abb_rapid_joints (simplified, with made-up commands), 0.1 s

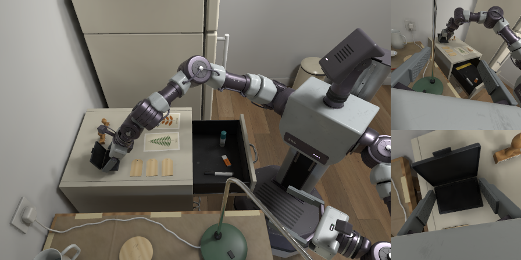R joints -55 145 30 64 -54 8 -17, 682 -527 837, 41 -40 -82, -71 -71 0, 94. L joints 65 43 -19 109 -63 27 -97, 501 77 1037, 12 -99 -9, -99 -12 -3, 104. Torso joints 473. Camera 865 112 1664, -48 -45 -75, -69 72 0
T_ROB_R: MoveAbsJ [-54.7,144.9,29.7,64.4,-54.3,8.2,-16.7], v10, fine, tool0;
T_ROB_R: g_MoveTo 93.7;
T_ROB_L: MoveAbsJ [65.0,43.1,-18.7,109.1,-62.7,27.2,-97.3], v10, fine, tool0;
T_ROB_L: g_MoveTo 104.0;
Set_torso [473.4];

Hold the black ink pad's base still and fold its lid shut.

T_ROB_R: MoveAbsJ [-51.7,145.4,29.4,65.2,-56.3,9.6,-17.0], v200, fine, tool0;
T_ROB_R: g_MoveTo 84.7;
